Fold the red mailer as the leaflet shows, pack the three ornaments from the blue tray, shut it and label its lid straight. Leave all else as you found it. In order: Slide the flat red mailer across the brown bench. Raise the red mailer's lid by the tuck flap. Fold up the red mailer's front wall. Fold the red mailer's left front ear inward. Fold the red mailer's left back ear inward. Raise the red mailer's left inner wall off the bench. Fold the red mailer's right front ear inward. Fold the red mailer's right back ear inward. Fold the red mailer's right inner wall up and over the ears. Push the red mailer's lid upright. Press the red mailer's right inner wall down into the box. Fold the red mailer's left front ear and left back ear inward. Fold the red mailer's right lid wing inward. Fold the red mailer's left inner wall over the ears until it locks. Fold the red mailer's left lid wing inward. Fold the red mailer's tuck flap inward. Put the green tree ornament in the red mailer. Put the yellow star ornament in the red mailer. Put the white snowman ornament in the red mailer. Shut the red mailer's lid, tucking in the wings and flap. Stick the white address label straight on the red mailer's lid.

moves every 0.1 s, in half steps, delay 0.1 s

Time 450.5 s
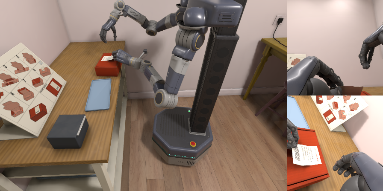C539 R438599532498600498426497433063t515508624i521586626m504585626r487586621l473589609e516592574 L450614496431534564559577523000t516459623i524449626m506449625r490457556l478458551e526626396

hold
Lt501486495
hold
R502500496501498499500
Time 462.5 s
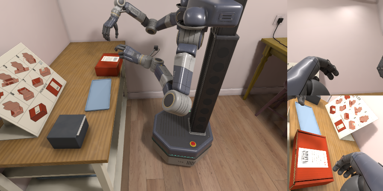C539 R443595532498600498439497421060t515510624i521584625m504584625r487584621l472586609e516589575 L466598471431534564559577523055t515488624i524418625m507418626r490459566l479461559e533608368

hold
hold
hold
hold
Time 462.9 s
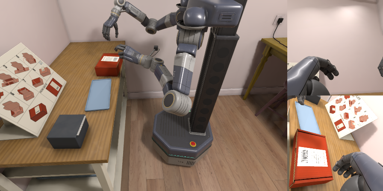C539 R443595532498600498439498421059t515510624i521584625m504584625r487584621l472586609e516589575 L466598471431534564559577523055t515488624i524418625m507418626r490459566l479461559e533608368

hold
hold
hold
hold
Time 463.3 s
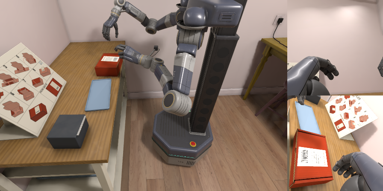C539 R443595532498600498439498421059t515510624i521584625m504584625r487584621l472586609e516589575 L466598471431534564559577523055t515488624i524418625m507418626r490459566l479461559e533608368

done
